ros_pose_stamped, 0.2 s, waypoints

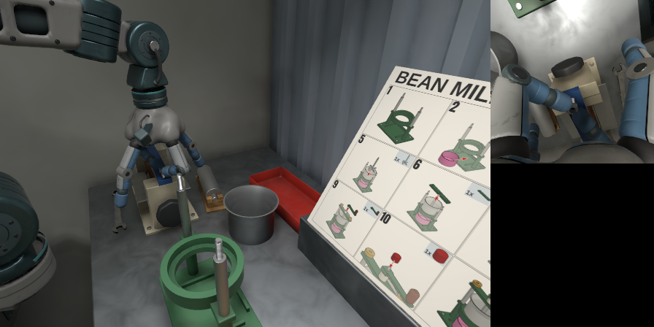R 483 -2 121, 0 0 -100, -33 94 0, 8, tips 0 -14 127, 97 0 155, 0 14 126, -97 0 156. Base. Camera 366 -527 431, 45 75 -48, 85 -52 -2
pose: {position: {x: 0.4828, y: -0.0016, z: 0.1215}, orientation: {x: 0.169, y: -0.986, z: -0.001, w: 0.001}}
gripper: {position: 0.0083}
thumb: {thumb_x: 0.0000, thumb_y: -0.0137, thumb_z: 0.1268}
index: {index_x: 0.0973, index_y: 0.0000, index_z: 0.1553}
middle: {middle_x: 0.0000, middle_y: 0.0137, middle_z: 0.1262}
ring: {ring_x: -0.0975, ring_y: 0.0000, ring_z: 0.1561}
base: {forward: 0.0000, left: 0.0000, turn_left: 0.000}

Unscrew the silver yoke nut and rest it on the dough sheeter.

pose: {position: {x: 0.4829, y: -0.0016, z: 0.1274}, orientation: {x: 0.169, y: -0.986, z: -0.001, w: 0.001}}
gripper: {position: 0.0000}
thumb: {thumb_x: 0.0000, thumb_y: -0.0112, thumb_z: 0.1245}
index: {index_x: 0.0974, index_y: 0.0000, index_z: 0.1552}
middle: {middle_x: 0.0000, middle_y: 0.0106, middle_z: 0.1236}
ring: {ring_x: -0.0974, ring_y: 0.0000, ring_z: 0.1561}
base: {forward: 0.0006, left: 0.0000, turn_left: -0.001}
